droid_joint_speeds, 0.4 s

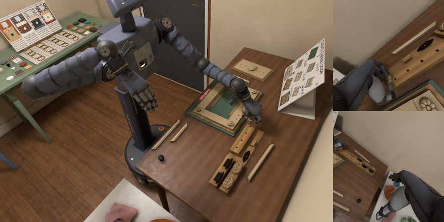R joints -4 110 42 126 102 -81 48, 401 -301 451, 0 0 -100, 100 0 0, 96, tips 15 -12 123, 21 106 124, 4 106 125, -13 107 122, -28 104 102. L joints 43 13 -32 70 16 -69 25, 691 149 65, 0 0 -100, -100 2 0, 14, tips 17 -27 106, 17 -67 108, 6 -45 63, -10 -42 56, -22 -42 51. Torso joints 768. Base. Camera 919 -704 1052, -49 49 -72, 78 61 -11

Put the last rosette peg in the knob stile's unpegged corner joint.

[0.00, -0.01, 0.00, -0.01, -0.01, 0.00, -0.01, 0.00, 0.000, 0.000, 0.000, 0.000, 0.000, 0.000, 0.000, 0.000, 0.000, 0.000, 0.000, 0.000, 0.000, 0.000, 0.000, -0.42, 0.57, 0.20, 0.81, 0.55, -0.12, -0.44, 1.00, 0.000, 0.000, 0.000, 0.000, 0.000, 0.000, 0.000, 0.000, 0.000, 0.000, 0.000, 0.000, 0.000, 0.000, 0.000, 0.000, 0.000, 0.000, 0.000]
